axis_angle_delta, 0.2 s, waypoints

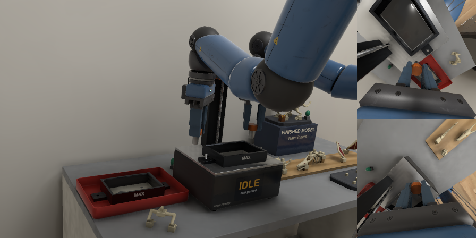R 499 -112 174, 1 0 -100, -65 -76 0, 26. L 526 73 174, 0 0 -100, -51 86 0, 26. Base. Camera -119 660 420, 75 -61 -24, -61 -79 7

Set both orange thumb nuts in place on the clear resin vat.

right position: -2.3 0.5 0.1; rotation: 0.00 0.02 1.00 17.7; gripper: 0.0
left position: -2.2 0.1 0.1; rotation: 0.00 0.00 1.00 18.7; gripper: 0.0
base: 0.0 0.0 0.0
